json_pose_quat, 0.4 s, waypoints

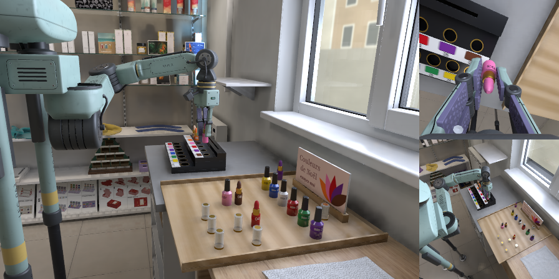R 601 239 155, -1 -1 -100, 36 -93 1, 19. Base. Camera 390 -801 402, 21 95 -25, 98 -21 2
{"arm": {"position": [0.601, 0.239, 0.155], "rotation": [0.006, 0.983, 0.184, -0.004], "gripper": 0.019}, "base": [0.000, 0.000, 0.000]}

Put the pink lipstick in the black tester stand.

{"arm": {"position": [0.610, 0.405, 0.141], "rotation": [0.000, 1.000, 0.026, -0.002], "gripper": 0.014}}
